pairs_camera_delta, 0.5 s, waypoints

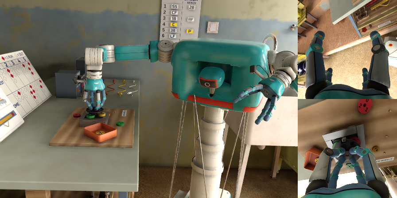R -230 33 1074, -5 96 28, 84 -11 53, 18, tips 0 -16 123, 16 0 123, 0 15 123, -15 0 123. L 335 31 835, -73 68 -2, -36 -36 86, 126, tips 0 73 123, 73 0 123, 0 -73 123, -73 0 123. Base. Camera 431, 5 -96 -28

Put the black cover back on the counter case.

R: position x=-1 y=+12 z=+3 grip=-13 thumb thumb_x=+0 thumb_y=+12 thumb_z=-6 index index_x=-17 index_y=+0 index_z=-8 middle middle_x=+0 middle_y=-16 middle_z=-9 ring ring_x=+17 ring_y=+0 ring_z=-9 | L: position x=+1 y=+0 z=-1 rotation rx=+0.1 ry=+0.0 rz=-0.1 | base forward=+0 left=+0 turn_left=+0.0
